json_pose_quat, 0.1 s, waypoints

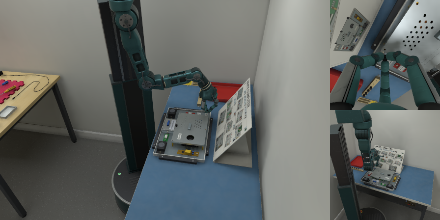R 184 378 101, 0 0 -100, -47 -88 0, 8, tips 0 -12 152, 10 6 152, -12 7 152. Base. Camera 1258 -176 1043, -76 21 -62, 30 95 -5
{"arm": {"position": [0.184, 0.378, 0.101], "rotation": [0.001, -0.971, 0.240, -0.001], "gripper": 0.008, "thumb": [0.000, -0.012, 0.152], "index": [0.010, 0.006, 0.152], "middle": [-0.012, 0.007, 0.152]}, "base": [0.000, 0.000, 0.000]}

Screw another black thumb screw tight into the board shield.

{"arm": {"position": [0.186, 0.377, 0.103], "rotation": [0.001, -0.971, 0.240, 0.001], "gripper": 0.000, "thumb": [0.000, -0.004, 0.148], "index": [0.003, 0.001, 0.148], "middle": [-0.004, 0.000, 0.147]}}
